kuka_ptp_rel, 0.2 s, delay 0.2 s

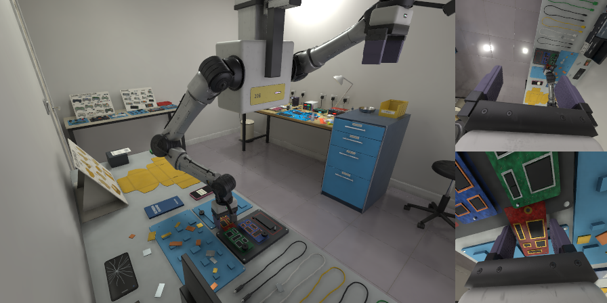R joints -35 27 -9 118 16 -77 27, 164 -301 820, 0 0 -100, -11 -99 0, 62. L joints 117 6 -92 76 116 -97 71, 508 -52 1435, 0 0 -100, 0 -100 0, 94. Torso joints 527. Base. Camera 752 -704 1449, -74 54 -40, 59 80 -2

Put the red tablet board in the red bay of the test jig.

R: GRIP(42.9)
